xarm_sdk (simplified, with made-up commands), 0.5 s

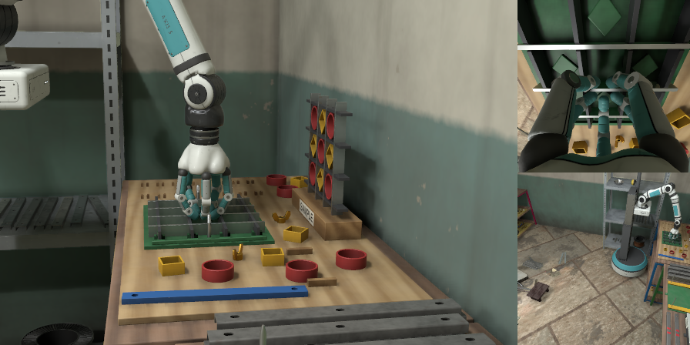R 516 -201 48, -1 4 -100, 58 -81 -3, 22, tips 0 -23 146, 20 -8 146, 11 17 146, -8 11 143, -19 -5 145. Base. Camera 400 -1490 414, 17 96 -21, 98 -17 1
arm.set_servo_cartesian([516.4, -201.2, 48.2, -178.1, -0.8, 35.7])
arm.set_gripper_position(116)
arm.move_thumb(0.0, -23.0, 146.1)
arm.move_index(20.0, -7.7, 145.9)
arm.move_middle(11.1, 16.6, 145.6)
arm.move_ring(-7.6, 11.0, 142.7)
arm.move_little(-18.6, -5.4, 145.0)
base.move(0.0, 0.0, 0.0)

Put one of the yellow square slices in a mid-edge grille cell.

arm.set_servo_cartesian([541.1, -252.2, 91.7, -178.5, -1.0, 47.2])
arm.set_gripper_position(377)
arm.move_thumb(0.0, -45.0, 146.6)
arm.move_index(42.4, -13.4, 146.2)
arm.move_middle(26.2, 36.1, 146.5)
arm.move_ring(-26.2, 35.9, 146.3)
arm.move_little(-42.3, -14.1, 145.9)
base.move(0.0, -0.1, 0.0)
